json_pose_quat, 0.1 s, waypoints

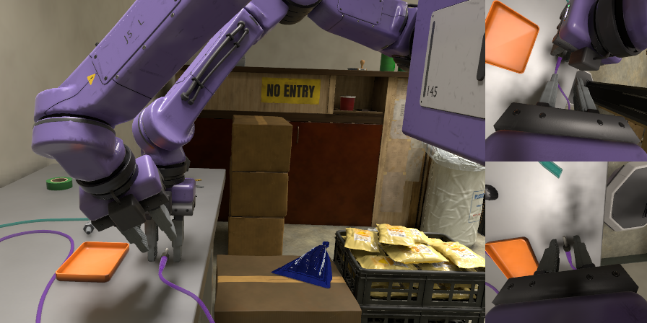R 544 -40 13, 0 0 -100, -100 -3 0, 30. L 542 37 78, -27 -53 -81, -90 -15 40, 32. Camera 420 551 309, 0 -97 -23, -100 -1 3
{"right": {"position": [0.544, -0.040, 0.013], "rotation": [0.002, -0.719, 0.695, 0.001], "gripper": 0.030}, "left": {"position": [0.542, 0.037, 0.078], "rotation": [0.306, 0.757, -0.574, 0.056], "gripper": 0.032}}

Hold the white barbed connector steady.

{"right": {"gripper": 0.000}, "left": {"position": [0.542, 0.036, 0.078], "rotation": [0.306, 0.760, -0.571, 0.057]}}
